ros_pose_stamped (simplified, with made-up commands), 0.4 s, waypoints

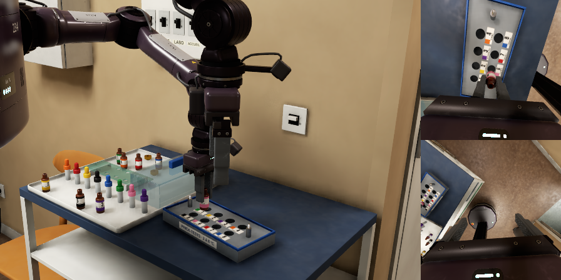R 505 -201 356, 0 0 -100, 0 -100 0, 110. L 505 226 102, 0 0 -100, -68 -73 0, 21. Base. Camera 452 -897 620, 6 95 -31, 100 -5 2
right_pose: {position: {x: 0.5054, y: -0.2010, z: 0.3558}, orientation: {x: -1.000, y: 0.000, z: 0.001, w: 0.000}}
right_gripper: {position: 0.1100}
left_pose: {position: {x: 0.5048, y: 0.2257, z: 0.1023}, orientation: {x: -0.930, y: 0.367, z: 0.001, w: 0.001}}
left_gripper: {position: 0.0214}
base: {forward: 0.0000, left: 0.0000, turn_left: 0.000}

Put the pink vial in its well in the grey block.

right_pose: {position: {x: 0.5045, y: -0.2003, z: 0.3551}, orientation: {x: -1.000, y: 0.000, z: 0.001, w: 0.000}}
left_pose: {position: {x: 0.5059, y: 0.2203, z: 0.0926}, orientation: {x: -0.930, y: 0.367, z: 0.000, w: 0.001}}
left_gripper: {position: 0.0002}
base: {forward: -0.0001, left: 0.0001, turn_left: 0.000}
